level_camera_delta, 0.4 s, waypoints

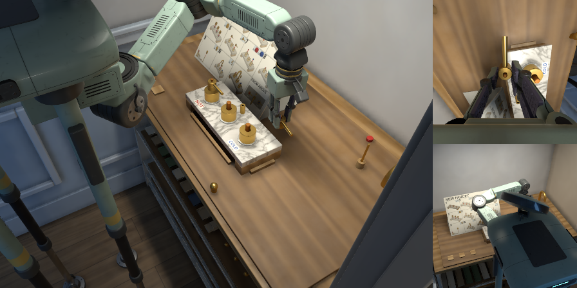R 170 680 729, 0 100 0, -94 1 -35, 25. Base. Camera 838, 0 73 68, 100 0 0

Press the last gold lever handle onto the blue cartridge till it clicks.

R421480505499484501475 B500500500
